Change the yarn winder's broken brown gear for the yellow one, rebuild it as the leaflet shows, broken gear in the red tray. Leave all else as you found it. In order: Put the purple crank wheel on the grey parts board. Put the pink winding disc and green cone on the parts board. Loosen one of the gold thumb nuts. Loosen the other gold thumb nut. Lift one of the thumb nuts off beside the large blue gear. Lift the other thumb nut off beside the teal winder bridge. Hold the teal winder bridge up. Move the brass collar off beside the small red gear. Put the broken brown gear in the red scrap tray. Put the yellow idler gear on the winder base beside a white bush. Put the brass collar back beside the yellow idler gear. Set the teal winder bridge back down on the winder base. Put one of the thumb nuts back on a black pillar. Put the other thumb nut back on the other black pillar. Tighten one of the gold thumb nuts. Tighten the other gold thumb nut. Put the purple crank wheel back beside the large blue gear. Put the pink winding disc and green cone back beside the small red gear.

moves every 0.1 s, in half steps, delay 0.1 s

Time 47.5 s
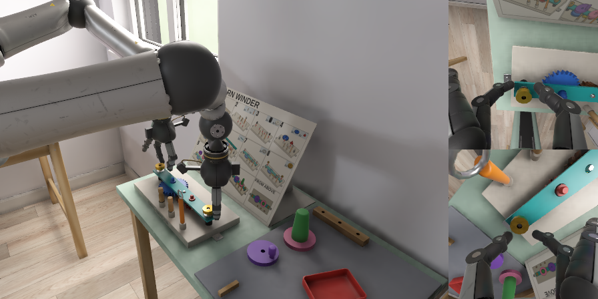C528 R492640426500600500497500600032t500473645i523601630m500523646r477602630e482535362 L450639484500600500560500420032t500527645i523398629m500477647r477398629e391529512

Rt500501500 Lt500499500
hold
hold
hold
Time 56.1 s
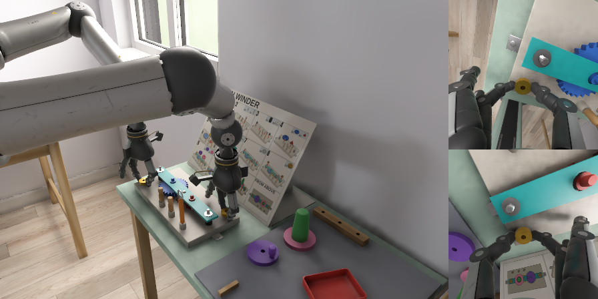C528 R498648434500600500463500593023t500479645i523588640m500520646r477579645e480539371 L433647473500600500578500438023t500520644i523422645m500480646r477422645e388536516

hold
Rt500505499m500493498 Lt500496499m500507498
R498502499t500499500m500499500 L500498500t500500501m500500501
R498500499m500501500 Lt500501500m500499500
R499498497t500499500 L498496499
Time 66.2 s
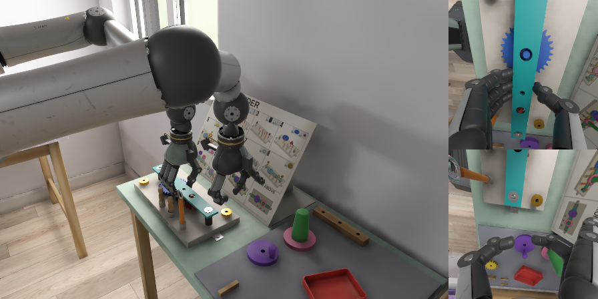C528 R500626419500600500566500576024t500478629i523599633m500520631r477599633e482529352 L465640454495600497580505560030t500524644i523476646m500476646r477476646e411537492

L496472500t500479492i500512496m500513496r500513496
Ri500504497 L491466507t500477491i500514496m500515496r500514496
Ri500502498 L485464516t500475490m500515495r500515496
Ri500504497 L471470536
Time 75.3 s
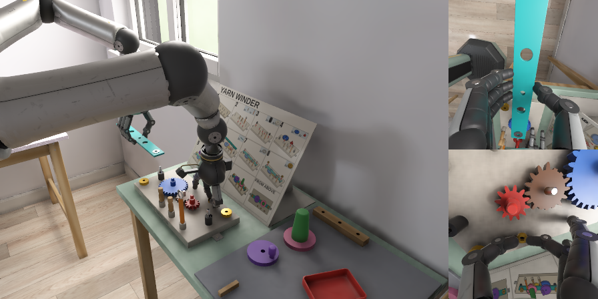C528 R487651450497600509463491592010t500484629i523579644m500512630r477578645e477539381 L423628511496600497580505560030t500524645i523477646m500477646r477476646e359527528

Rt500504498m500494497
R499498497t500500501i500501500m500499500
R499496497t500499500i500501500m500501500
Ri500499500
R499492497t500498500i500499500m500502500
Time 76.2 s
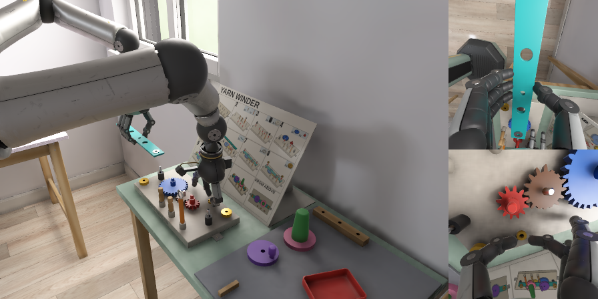C528 R487649450497600509463491592018t500481629i523585642m500516631r477584642e477537380 L423628511496600497580505560030t500524645i523477646m500477646r477476646e359527528

R499454497i500510492
R493434497i500508493r500508493
R486428497i500506495r500505495e491456494
R482444497t500500501
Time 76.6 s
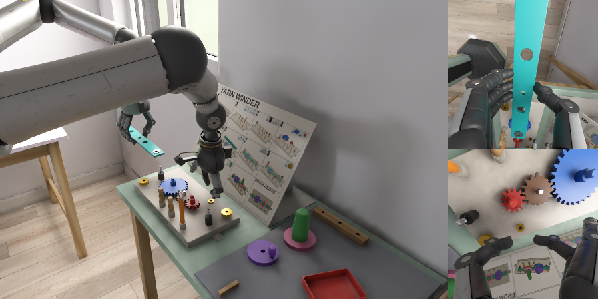C528 R486639450497600509463491592031t500474628i523598632m500524631r477599633e476531378 L423628511496600497580505560030t500524645i523477646m500477646r477476646e359527528

R480464496r500502498
R488482497
R494494498r500505496
hold
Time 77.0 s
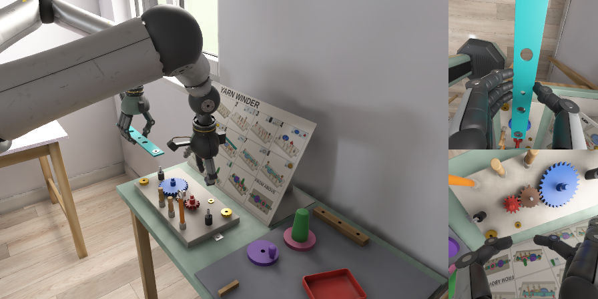C528 R483631450497600509463491592032t500474629i523602629m500524631r477597634e475525376 L423628511496600497580505560030t500524645i523477646m500477646r477476646e359528528

hold
hold
Rt500495506m500506506
Rt500480515m500521515
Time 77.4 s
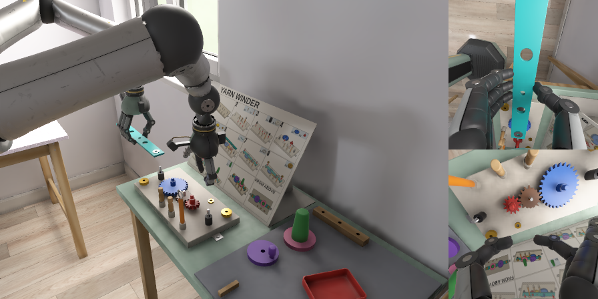C528 R483631450497600509463491592032t500474629i523602629m500524631r477601630e475525376 L423628511496600497580505560030t500524645i523477646m500477646r477476646e359528528

Rt500461517m500539516
Rt500459510m500542509
Rm500529501r500501499
Rt500483498
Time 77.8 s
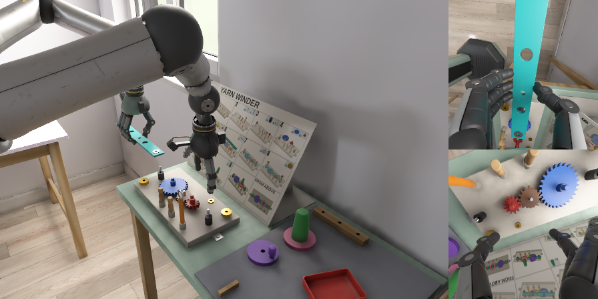C528 R483631450497600509463491592101t500442647i523602629m500561648r477602630e475525377 L423628511496600497580505560030t500524645i523477646m500477646r477476646e359528528

hold
Rt500496499r500502498
Rt500501499m500498500r500502498
R494498498498508499500t500505500m500495500
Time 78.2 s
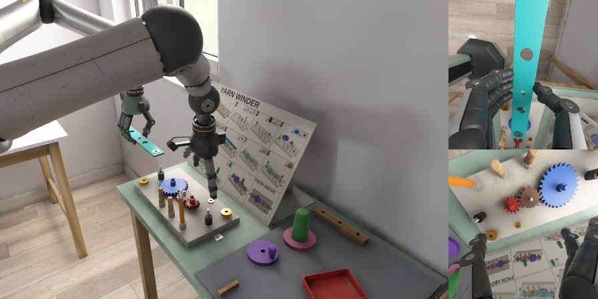C528 R483631450497600509463491592126t500425645i523602629m500573647r477601631e475525377 L423628511496600497580505560030t500524645i523477646m500477646r477476646e359528528

R490498498497516501500t500508500m500491500
R486498499497524501500t500510500m500490500r500502498
R484498498497532501500t500510500m500490500
R481498499497536501500t500508500m500490500
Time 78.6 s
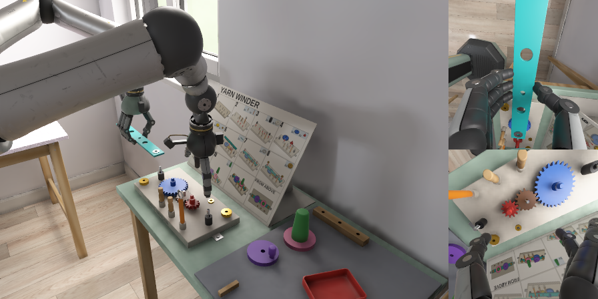C528 R481630451498600507477492597110t500435646i523602629m500563647r477601631e475526377 L423628511496600497580505560030t500524645i523477646m500477646r477476646e359528528

R479500498497538501500t500506500m500489500
R479500498496538500500t500506499m500489500e497508514
R479498498496538500500t500506499m500489500e494502515
R479498498498536499500t500507499m500489500
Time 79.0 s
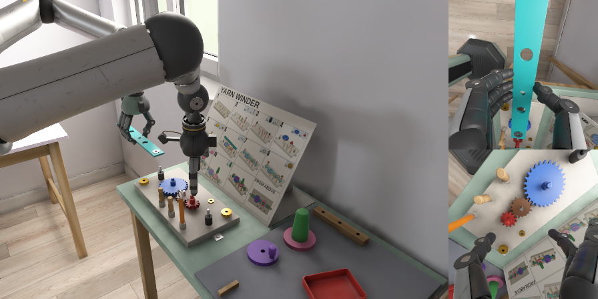C528 R476631451499600505506495600089t500443646i523602629m500550647r477600631e475528378 L423628511496600497580505560030t500524645i523477646m500477646r477476646e359527528

R481498499498536499500t500508500m500495500
R481498499496538500500t500509500m500496500
R481500499496538500500t500509500
R482502497497536501500t500498500m500498500r500502498
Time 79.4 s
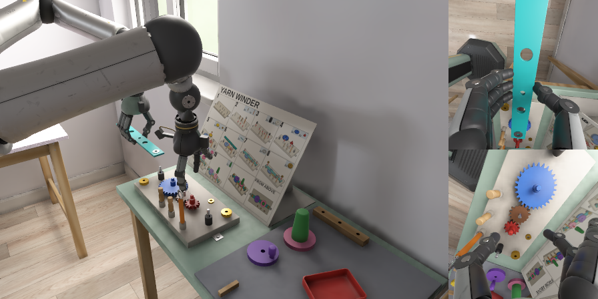C528 R472631451500600503534498594073t500451645i523602629m500542647r477600631e475529380 L423628511496600497580505560030t500524645i523477646m500477646r477476646e359528528

R483502500497536501500t500501500i500498502m500491499r500501499
R484510498497532501500i500501500m500499500r500502498
R484520498497524501500t500505500
R491530496498514499500r500503497
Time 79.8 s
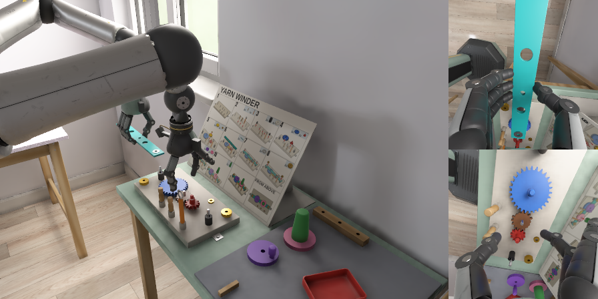C528 R469633451500600501557500582068t500452645i523602630m500538647r477599632e475533382 L423628511496600497580505560030t500524645i523477646m500477646r477476646e359528528

R494534498t500504500e498516510
R499520497t500501500m500497500
R499506497t500505500i500499501m500490499r500501499
Rt500502500i500501499m500501500r500504497
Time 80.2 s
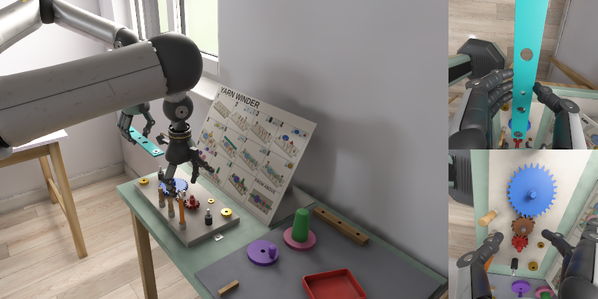C528 R468638451500600500560500580065t500456645i523602630m500539647r477599632e474536384 L423628511496600497580505560030t500524645i523477646m500477646r477476646e359528528

R499498497
R501500498
R501516498
R501532498
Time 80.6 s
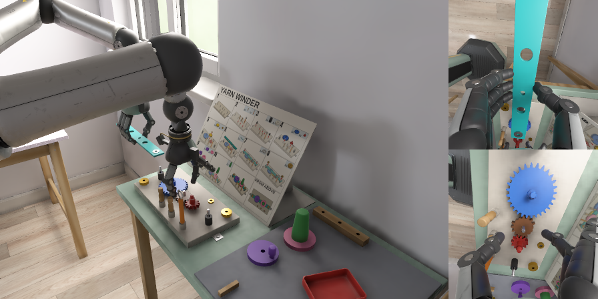C528 R468639451501600500560500580064t500458645i523601630m500540647r477602630e474536384 L423628511496600497580505560030t500524645i523477646m500477646r477476646e359528528

R500536500
R500528500502500501500
R499516497
hold
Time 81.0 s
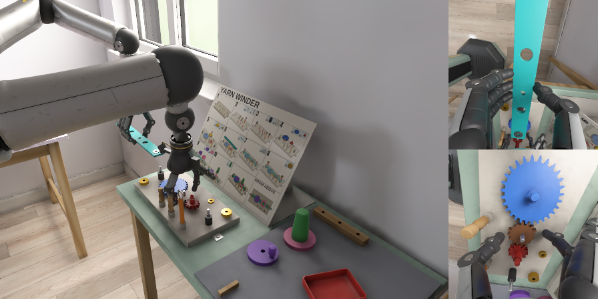C528 R468646452500600500560500580065t500458645i523601630m500540647r477603629e475541386 L423628511496600497580505560030t500524645i523477646m500477646r477476646e359528528

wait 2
Rt500501500m500498500
Rt500505500m500495500
Rt500508500m500491500
Rt500511500m500489500
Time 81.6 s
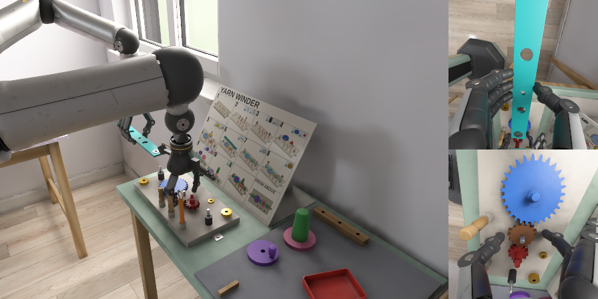C528 R468646452500600500560500580062t500459645i523601630m500539647r477603629e475541385 L423628511496600497580505560030t500524645i523477646m500477646r477476646e359528528

Rt500505500m500497500
Rt500505499i500500499m500494499r500498501
Rt500507498i500498502m500490497r500495504
Rt500511497i500495504m500484496r500494505
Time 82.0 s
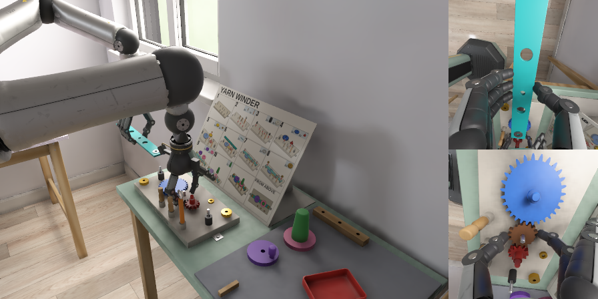C528 R468646451500600500560500580047t500466645i523601631m500531647r477602630e475541385 L423628511496600497580505560030t500524645i523477646m500477646r477476646e359528528

R498496499i500494505m500487497r500494505
R498482499t500512498i500493505m500485497r500494505
R498466499i500493505r500493505
R501458498r500493504
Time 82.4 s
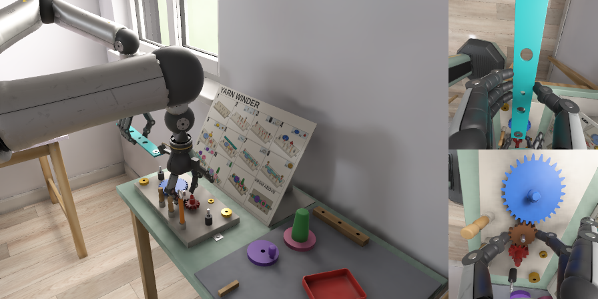C528 R468645451500600500560500580042t500467645i523594636m500527646r477595635e475541385 L423628511496600497580505560030t500524645i523477646m500477646r477476646e359528528

R501454498i500495503m500485496r500493504
R501440498i500496503r500493504e495462496
R507428492i500496502r500493504
R534436475r500493504
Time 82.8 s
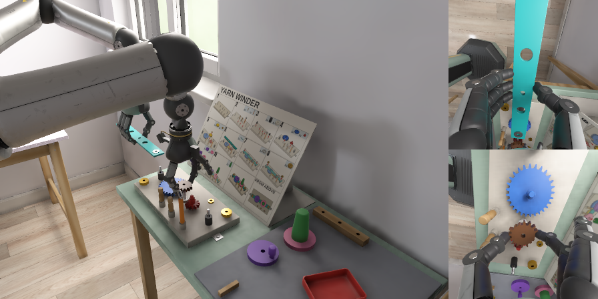C528 R468635452500600500560500580042t500468645i523588641m500528646r477587640e475534383 L423628511496600497580505560030t500524645i523477646m500477646r477476646e359528528

R563456454i500499500r500493503
R581478442i500497501
R588492436500502500500i500496502e515492450
R580498433500504500500e514494449
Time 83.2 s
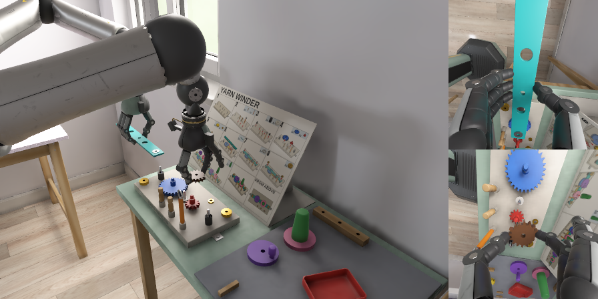C528 R481625444500600501560499580042t500468645i523585642m500528646r477578645e477528373 L423628511496600497580505560030t500524645i523477646m500477646r477476646e359528528

R578496428500506500500i500495502e514496443
R571496423498506499500
R567498419498508499500
R567500417500508500500
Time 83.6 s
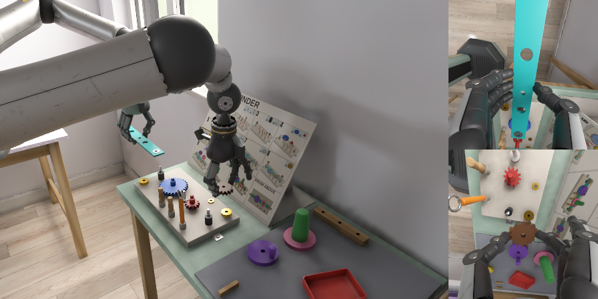C528 R498624428500600500563500577042t500468645i523579645m500528646r477577645e481527360 L423628511496600497580505560030t500524645i523477646m500477646r477476646e359527528

R569498418501510498500
R570498422501516498500e504504458
R572498421498522499500e502504468
R575496424498528499500e501504477
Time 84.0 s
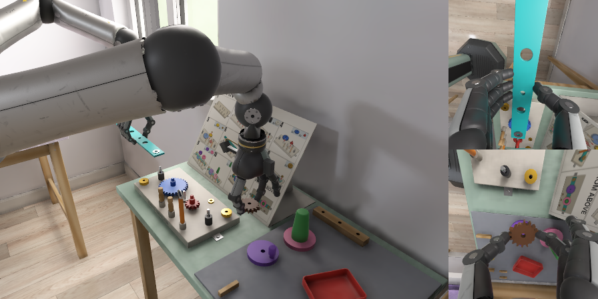C528 R514625410500600500570500571042t500468645i523578645m500528646r477577645e482528347 L423628511496600497580505560030t500524645i523477646m500477646r477476646e359528528

R576496429500532500500
R578498428500532500500 Lt500477491m500515495r500515495
R576500429500532500500
R577498430501532498500
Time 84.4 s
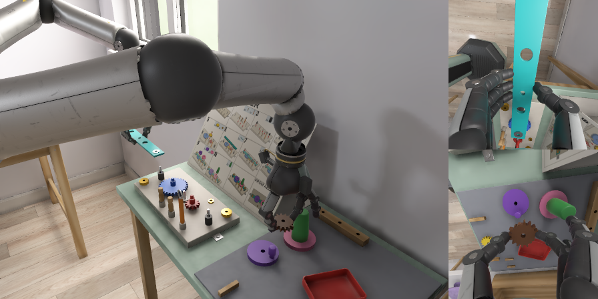C528 R531624394499600500584500554042t500468645i523578645m500528646r477577645e483530342 L423628511496600497580505560030t500524645i523477646m500477646r477476646e359528528

R575500431499532497500
R572506432498534499500
R564518442500530500500e505538558
R543544461501520498500
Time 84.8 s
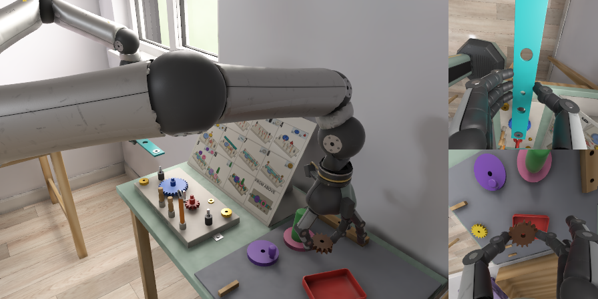C528 R548625379499600500595501531042t500468645i523578645m500528646r477577645e484535345 L423628511496600497580505560030t500524645i523477646m500477646r477477646e359528528

R518564481
R503560493
R498542499
R496520500
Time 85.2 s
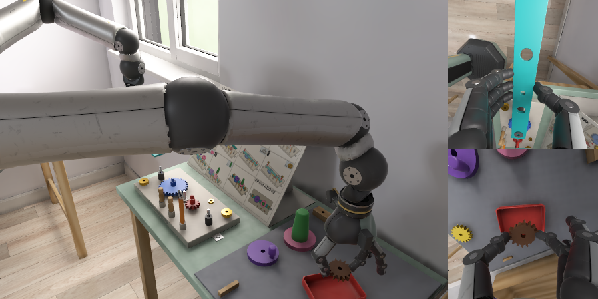C528 R555637373500600500598500522042t500468645i523578645m500528646r477578645e485545351 L423628511496600497580505560030t500524645i523477646m500477646r477477646e359528528

hold
hold
hold
hold
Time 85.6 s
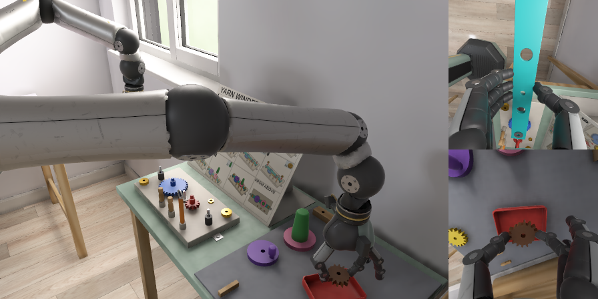C528 R555640374500600500598500522042t500468645i523578645m500528646r477578645e485546351 L423628511496600497580505560030t500524645i523477646m500477646r477477646e359527528

R494498500
R492498499
hold
hold
hold
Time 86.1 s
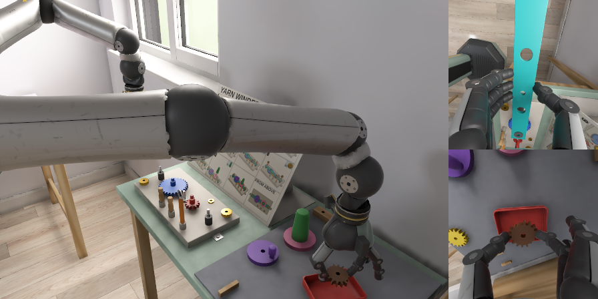C528 R554640374500600500597500522042t500468645i523578645m500528646r477578645e485546350 L423628511496600497580505560030t500524645i523477646m500477646r477477646e359528528

R492510499
R490524498500498500500
R493534497
R495538496
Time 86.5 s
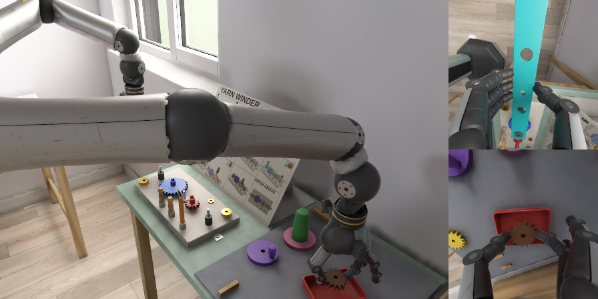C528 R554643374500600500597500523042t500468645i523578645m500528646r477578645e485547350 L423628511496600497580505560030t500524645i523477646m500477646r477477646e359528528

R494530498
R494522498
R496510499
hold
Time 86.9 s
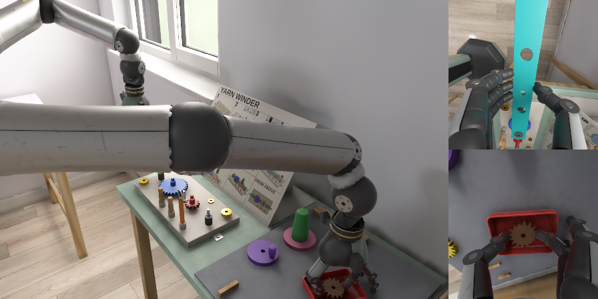C528 R553650373500600500597500523042t500468645i523578645m500528646r477578645e485552351 L423628511496600497580505560030t500524645i523477646m500477646r477477646e359528528

hold
Rt500508498m500489497
R496496500t500503499m500496499
Rt500499500m500501500
R496494499
R496492499t500499500
R496490499t500499500m500501500
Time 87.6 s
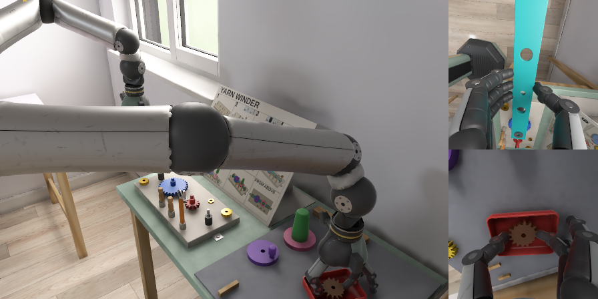C528 R553650373500600500597500523045t500467645i523578645m500530647r477578645e485552351 L423628511496600497580505560030t500524645i523477646m500477646r477477646e359528528

R494486498t500497500i500502499m500503500r500502499
R494482498t500493500i500509495m500508500r500509496
R496468499t500491500i500516491m500510500r500516491
R494452498500498500500t500494500i500516490m500507500
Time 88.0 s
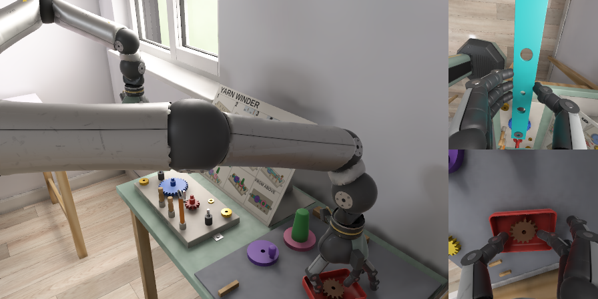C528 R553647373500600500597500523050t500464645i523580644m500533647r477580644e485550350 L423628511496600497580505560030t500524645i523477646m500477646r477477646e359528528

R483446493500492500500t500497500i500512493r500513492
R470446488500484500500i500509494r500509494
R462464483500474500500i500507495r500508494
R456484480500468500500
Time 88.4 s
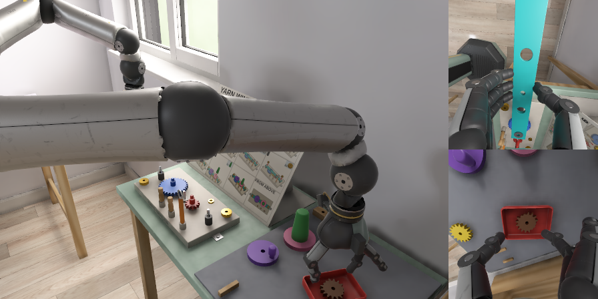C528 R551636372500600500596499529062t500459645i523598633m500539647r477598633e485542342 L423628511496600497580505560030t500524645i523477646m500477646r477477646e359528528

R452496481500464500500i500502498r500503497
R452498481500462500500i500502498
R450496480499462502500
R450496480499464502500i500503497r500503497
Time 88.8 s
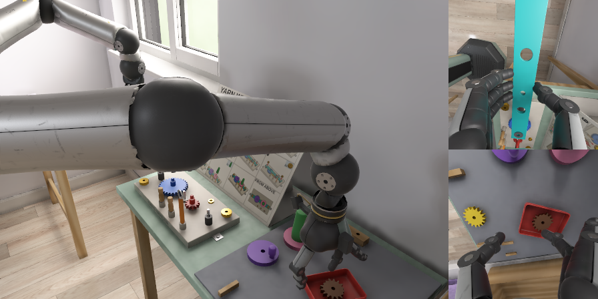C528 R541635368501600501584499554062t500459645i523600631m500539646r477600631e482537328 L423628511496600497580505560030t500524645i523477646m500477646r477477646e359528528

R450498480500464500500r500503497
R451500478500464500500
R451498478500464500500r500503498
R450496480500464500500
